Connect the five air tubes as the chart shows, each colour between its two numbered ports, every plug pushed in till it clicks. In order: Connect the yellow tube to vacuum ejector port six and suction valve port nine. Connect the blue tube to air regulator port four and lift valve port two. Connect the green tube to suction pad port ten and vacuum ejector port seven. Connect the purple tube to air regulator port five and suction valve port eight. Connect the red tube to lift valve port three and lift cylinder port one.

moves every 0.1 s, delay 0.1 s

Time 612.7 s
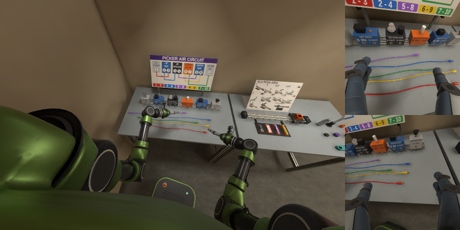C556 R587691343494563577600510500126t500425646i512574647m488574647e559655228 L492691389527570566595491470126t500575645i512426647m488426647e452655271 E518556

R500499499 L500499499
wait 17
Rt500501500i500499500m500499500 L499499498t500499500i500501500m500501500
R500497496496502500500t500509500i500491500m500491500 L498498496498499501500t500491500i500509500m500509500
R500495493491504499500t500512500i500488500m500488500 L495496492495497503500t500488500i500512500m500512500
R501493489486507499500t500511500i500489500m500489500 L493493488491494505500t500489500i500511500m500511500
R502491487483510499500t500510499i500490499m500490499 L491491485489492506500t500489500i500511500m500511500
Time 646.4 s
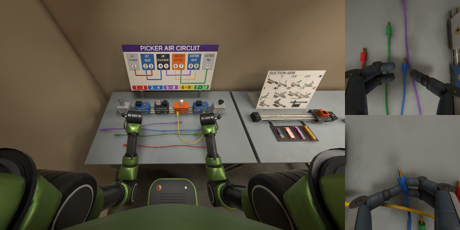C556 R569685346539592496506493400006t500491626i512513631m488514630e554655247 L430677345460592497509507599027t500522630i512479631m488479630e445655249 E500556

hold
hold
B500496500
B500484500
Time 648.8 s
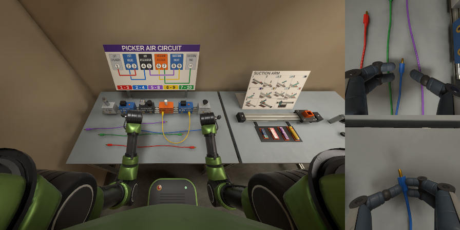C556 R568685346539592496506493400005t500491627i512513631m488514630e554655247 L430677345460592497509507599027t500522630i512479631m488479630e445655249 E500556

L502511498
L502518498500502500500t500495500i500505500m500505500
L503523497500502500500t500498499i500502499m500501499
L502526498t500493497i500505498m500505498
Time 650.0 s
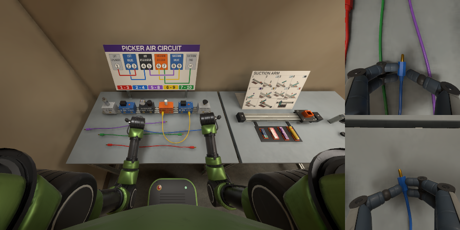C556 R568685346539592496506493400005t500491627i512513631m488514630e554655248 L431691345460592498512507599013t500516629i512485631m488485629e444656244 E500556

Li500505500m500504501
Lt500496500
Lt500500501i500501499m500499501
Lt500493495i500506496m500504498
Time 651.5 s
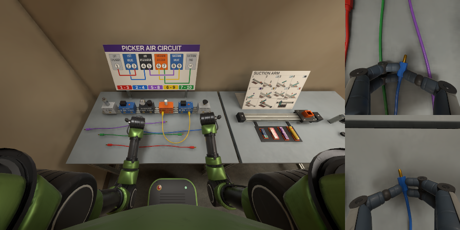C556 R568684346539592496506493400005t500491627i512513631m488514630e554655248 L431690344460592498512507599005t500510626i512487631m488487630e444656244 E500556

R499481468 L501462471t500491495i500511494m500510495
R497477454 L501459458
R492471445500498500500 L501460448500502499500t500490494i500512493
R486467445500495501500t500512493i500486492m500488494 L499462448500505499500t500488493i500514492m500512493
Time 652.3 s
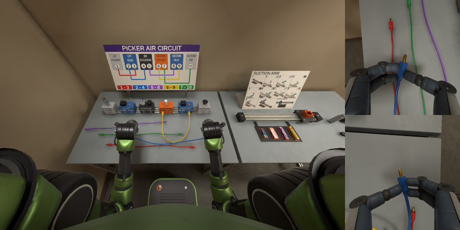C556 R560666322538593502517495402005t500491626i512513631m488514630e557655230 L431666323462593504523505597005t500509626i512487631m488487630e444655228 E500556

R437476509501479504500t500515489m500485491 L487477509501520497500t500487492m500513493
R434482513501480504500 L486483513501519497500t500486491m500514492
R432488515501481504500 L486488514501518497500t500487491m500513492
R432492516501482504500 L485491515501517496500t500490494i500512493m500510494
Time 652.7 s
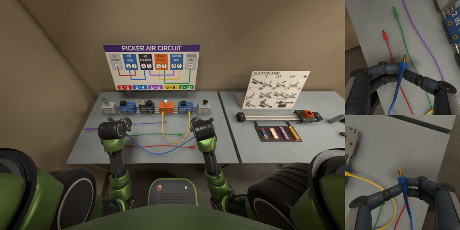C556 R540657323532594512541498409005t500491626i512513632m488514631e556655237 L427657324468594514545502589005t500509626i512487631m488487630e446655232 E500556

R432494517501482504500 L485494515502517496500t500491495m500510495
R432495517501482504500 L485495516502516497500
R432497517502483504500 L486497517502516497500
R432498518502484504500 L486498517501515497500
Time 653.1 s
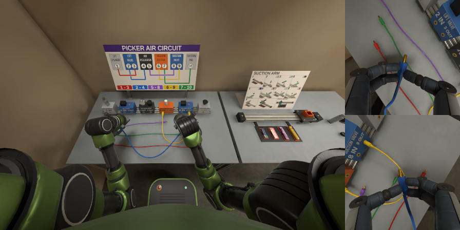C556 R517654329526595519559500419005t500491626i512513632m488514631e550655248 L422654330476595521562499578005t500510626i512487631m488487630e445656240 E500556

R433499518502484504500 L486499518501515497500
R433500519501484504500 L486500518501515497500
R434502519501483504500 L486502519502515497500
R434504520502483504500 L487504519502516497500
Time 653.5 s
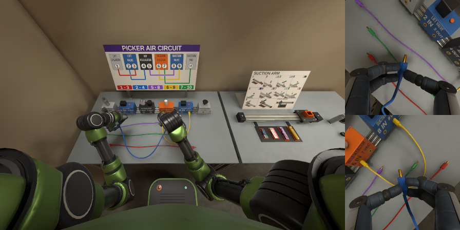C556 R494654336518595525573504432005t500491626i512513632m488514631e541653257 L417654336483595526575495565005t500510626i512487631m488487630e441655249 E500556

R435507521502483504500 L487507521502516497500
R436510523502483504500 L487510522501517497500
R439515525502482505500 L487515524501517497500
R441521527502481505500 L488520526501517497500
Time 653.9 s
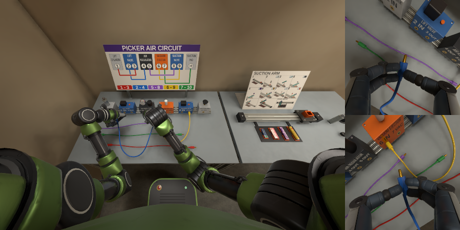C556 R471656343510595529585507448005t500491626i512513632m488514631e532650265 L413657344492595530586491550005t500510626i512487631m488487630e436654256 E500556

R446528529502481505500 L489527528502517497500
R452534531502481505500 L490533530502518497500
R462542532502481505500 L492542531502518497500
R471547532502482505500 L494547531502517497500t500489493i500513492m500512493
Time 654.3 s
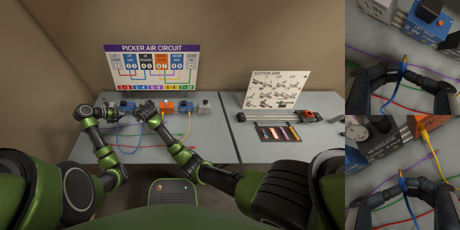C556 R452665353499595532594512468005t500491626i512513632m488514631e525645271 L409665354502595532594487531005t500510626i512487631m488487630e431652264 E500556

R483544527502486504500 L497543526502513497500t500487492i500514492m500513493
R492535520502490503500 L499534519501509498500t500485490i500516490m500514491
R499521512 L500519510501505499500
L501508503
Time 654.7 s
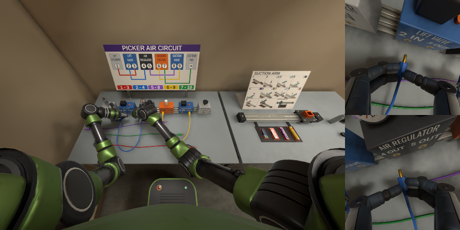C556 R444680362490594532598516485005t500491626i512513632m488514631e523642277 L407680363512594532598483514005t500509626i512487631m488487630e427649270 E500556

Rt500512492i500486491m500488493 Lt500488493i500514492m500512493
Rt500510494i500487493m500490494 Lt500490495i500512494m500510495
hold
Li500512493
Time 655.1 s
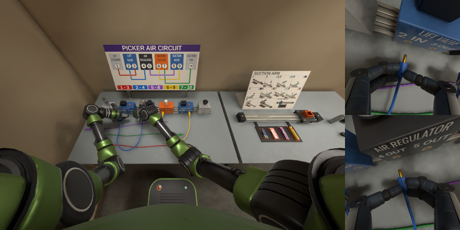C556 R444683364488594533598517487005t500491626i512513632m488514631e523642278 L407683364513594532598483511005t500509626i512487631m488487630e427649271 E500556

hold
hold
L502498499
hold
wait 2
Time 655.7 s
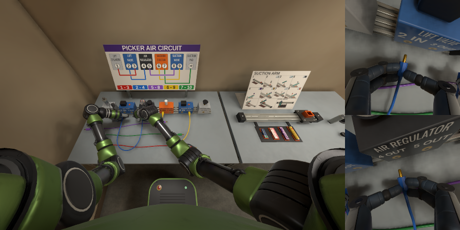C556 R444683364488594533598517487005t500491627i512513632m488514631e523642278 L407683364513594532598483512005t500509627i512487632m488487631e427649271 E500556

R501500505499501500500 L501499506499498501500
R500500511499503500500 L501500512498495501500
R500500515 L502500515
R500500514 L501500514
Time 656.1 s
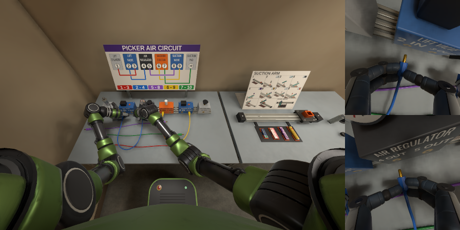C556 R444683367489594532597517485005t500491627i512513632m488514631e523641279 L407683367511594531598484515005t500509627i512487632m488487631e427648272 E500556

R501499512 L501499511
R501498510 L501498510
R501498509 L501498509500500500500
R501499509 L501498510
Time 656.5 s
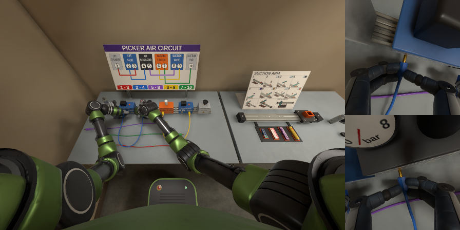C556 R444683371489594532597516484005t500491627i512513632m488514631e521638282 L408683371511595531597484516005t500509626i512487632m488487631e426647275 E500556

R501499511t500512492i500486491m500488493 L501499511t500489493i500513492m500512493
R501499513t500514491i500485490m500486492 L501499513t500487492i500515491m500513493
R501499513t500515489i500483489m500485491 L501499513t500486490i500516490m500515491
R501499514 L500499513t500485490i500517490
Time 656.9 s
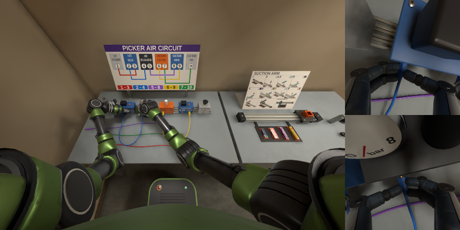C556 R443683374489594532597516484005t500491626i512513632m488514631e520637286 L408683375511595530597484516005t500509626i512487632m488486631e425646279 E500556

L500499512
L501499508
R502499505 L501499505
R502499502 L501499502
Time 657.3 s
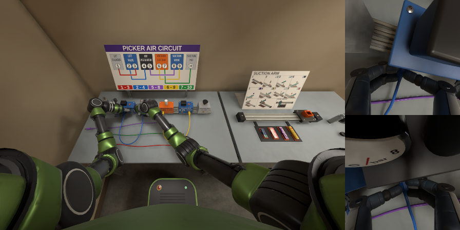C556 R443683376489594532597516484005t500491626i512513632m488514630e520635288 L408683377511595530597484516005t500509626i512487632m488486631e424645282 E500556

R502499499 L501499499
R502499497 L501499497
hold
hold
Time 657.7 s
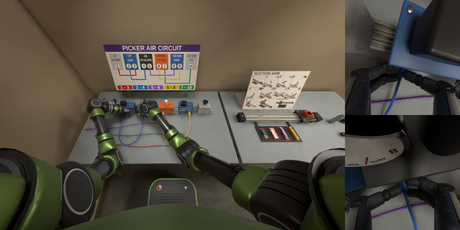C556 R444683374489594532597517484005t500491626i512513632m488514630e520636286 L408683374511595531597484516005t500509626i512487632m488486631e425645279 E500556

R502499498
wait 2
Rt500513492i500485491m500487493 Lt500488491i500515490m500513492
Rt500503498i500494495m500495497 Lt500497497i500506494m500505496
Rt500491502i500504498m500504499 Lt500509502i500496498m500496499
Rt500487503i500508499m500507500 Lt500513503i500492499m500492500
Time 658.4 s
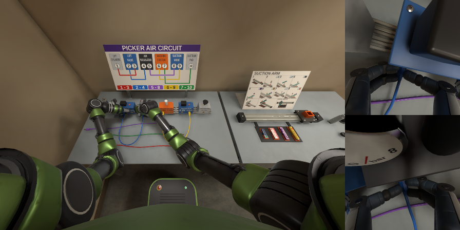C556 R444683374489594532597517484006t500490626i512513631m488514630e521637285 L408683374511595531597484516006t500510626i512487631m488486630e425645278 E500556

Rt500486503i500509499m500508500 Lt500514505i500491500m500492501
Rt500491502i500507501 Lt500508503
Rt500497501i500503501m500502501 Lt500503501i500497500m500498500
Li500500501
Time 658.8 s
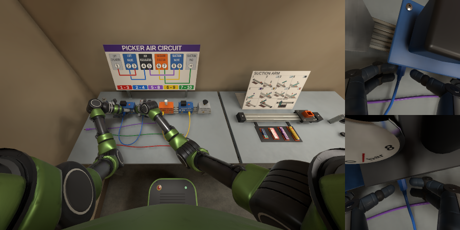C556 R444683374489594532597517484028t500477629i512521630m488521630e520637285 L408683374511595531597484516027t500523630i512478631m488478631e425646278 E500556

R503493496500501500500t500501500 L501493496500499500500t500499500i500501500
R507482491500502500500i500499500 L502482490500498500500t500499500
R518472484500505499500 L504472483500495501500
R533468478500509498500 L508467478499491502500
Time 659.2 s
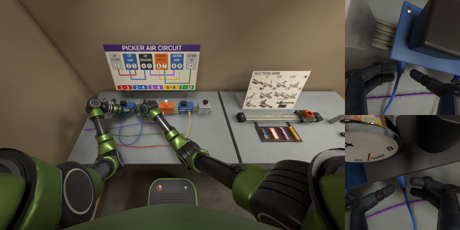C556 R445680372490594532597516483027t500477630i512522631m488521631e521637283 L408680372510595531597484518026t500522630i512479631m488479630e425646277 E500556

R547470475499514497500 L511470475499487503500
R556476476498517497500 L513475476499484503500
R561483478498519497500 L514483477499482504500
R563489479498519496500 L514488479498482504500
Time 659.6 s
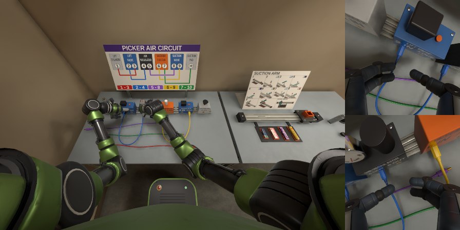C556 R460671365497595532594514468027t500477629i512521631m488521631e528644276 L411670365502595531594487533026t500522630i512479631m488479630e429649271 E500556

R564493480498519496500 L514492480498481504500
R565495481498520495500 L513494481499481504500
R565497482498520495500 L514497482499481504500
R565498482498520495500 L514498482499481504500
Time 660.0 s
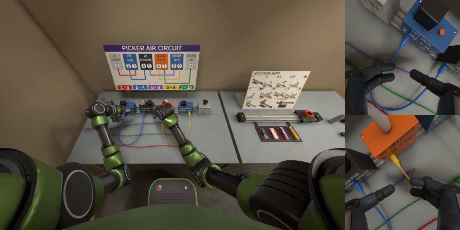C556 R482668358508595530585509447027t500477629i512521631m488521631e536650267 L415668358491595528584492553026t500522630i512479631m488479630e435653262 E500556

R566499483498520496500 L515500483498481504500
R566501483498520496500 L514500483498481504500
R566502484498520496500 L514501483499481504500
R565502484498520495500 L514501483499481504500
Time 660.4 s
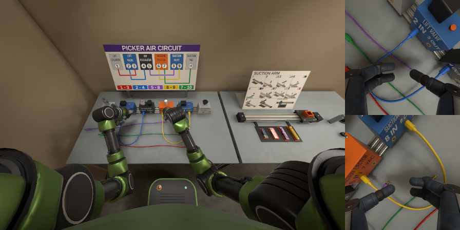C556 R504668352518595524570505429027t500477629i512521631m488521631e544653259 L419668352481595523570497571026t500522630i512479631m488479630e440654255 E500556

R565502484498520495500 L514502483499481504500
R565503483498520495500 L513502484499482504500
R566504483498520496500 L513503483499482504500
R566505483498520496500 L513504483499481504500
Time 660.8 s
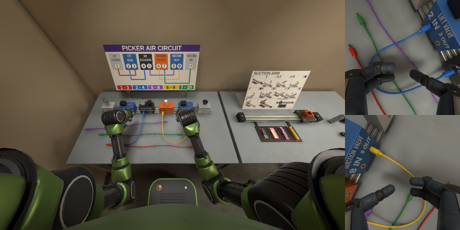C556 R526669347527595517552500415027t500477629i512521631m488521631e550655252 L423669347472595517553501585026t500522630i512479631m488479630e443655248 E500556

R565506484498519496500 L514505483499481504500
R565507484498519495500 L514506484498481504500
R565508484498519495500 L513508484498481504500
R564509484498520495500 L513509484498481504500
